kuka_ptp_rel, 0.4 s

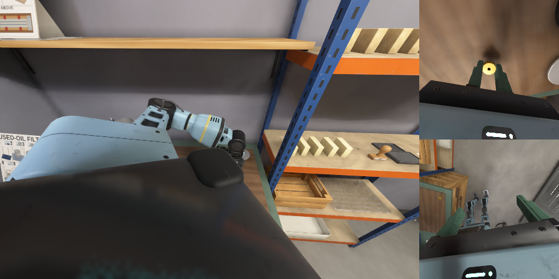R joints 147 43 -101 90 121 -109 49, 432 -259 483, 0 -1 -100, 0 -100 1, 110. L joints 78 76 -88 109 76 -70 153, 379 423 36, 0 -1 -100, 89 46 0, 25. Torso joints 490. Base. Head 64 38. Camera 88 78 596, 34 71 -62, 90 -44 0

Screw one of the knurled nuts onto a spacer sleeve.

R: PTP_REL {A1 -0.01, A2 -0.07, A3 0.00, A4 -0.05, A5 0.00, A6 0.01, A7 0.01}
L: PTP_REL {A1 3.28, A2 10.05, A3 4.80, A4 8.43, A5 5.33, A6 -6.40, A7 3.18}
L: GRIP(0.3)
